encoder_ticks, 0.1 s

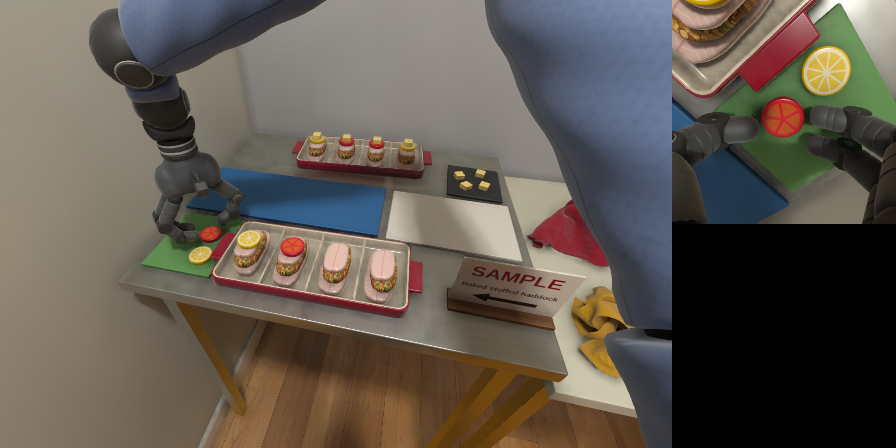R joints 122 -5 -112 98 -61 29 71, 635 247 31, 0 0 -100, -54 84 0, 43, tips 0 -34 158, 15 32 160, -15 32 160. Torso joints 532. Base. Head -2 41. Camera 140 -4 475, 75 -3 -66, -4 -100 0
3440,1997,775,3165,1353,2373,2857,43,0,-34,158,15,32,160,-15,32,160,532,0,0,2048,2022,2519

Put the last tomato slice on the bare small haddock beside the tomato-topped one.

3433,1995,772,3164,1355,2365,2857,43,0,-33,158,15,32,160,-15,31,160,532,0,0,2048,2022,2519
